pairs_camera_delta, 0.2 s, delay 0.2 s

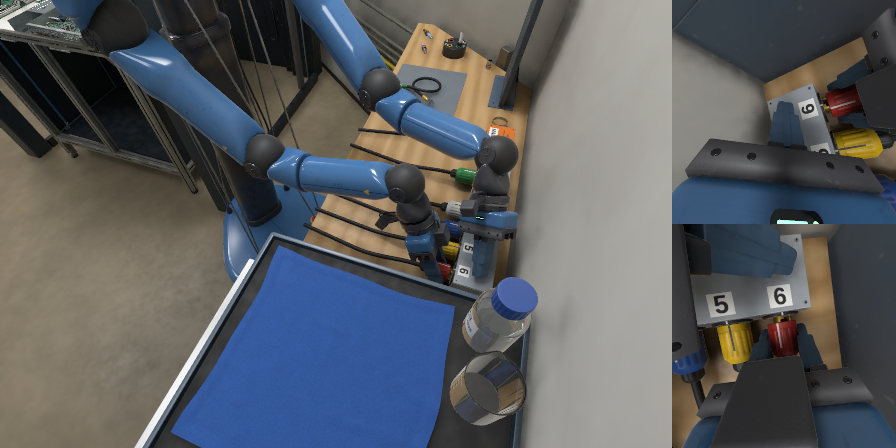R 218 99 763, 41 77 48, -37 63 -69, 37. L 287 92 707, -5 98 20, -56 -19 81, 0. Base. Camera 716, -6 -59 -81

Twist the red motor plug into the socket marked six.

R: position x=+17 y=+10 z=-2 rotation rx=-0.4 ry=+0.6 rz=-0.5 grip=-37 | L: position x=-4 y=+14 z=+21 rotation rx=+2.2 ry=-1.1 rz=+0.9 grip=+1
